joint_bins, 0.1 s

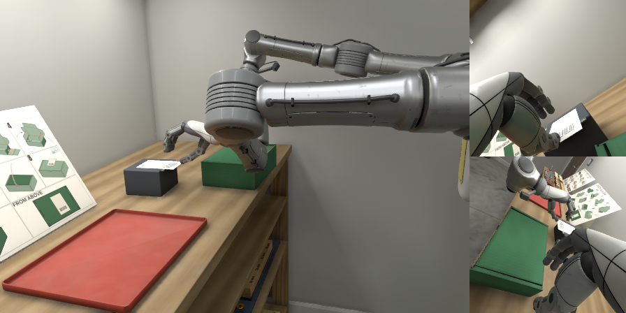R joints 91 34 -60 35 118 -88 -67, 798 -174 1014, 0 1 -100, 2 100 1, 54, tips 13 16 134, 25 86 135, 7 86 135, -11 87 131. L joints 84 44 -102 98 5 -86 119, 808 153 961, 67 23 -71, -67 -23 -70, 32, tips 15 -27 134, 25 -74 135, 6 -75 135, -11 -76 131. Torso joints 635. Base. Camera 87 921 1226, 55 -79 -26, -83 -56 -4

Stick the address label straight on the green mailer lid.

128 128 128 128 128 128 128 134 128 128 128 128 128 128 128 128 128 128 128 128 125 126 128 125 126 128 129 79 128 128 128 128 128 128 128 128 128 128 128 128 128 128 128 128
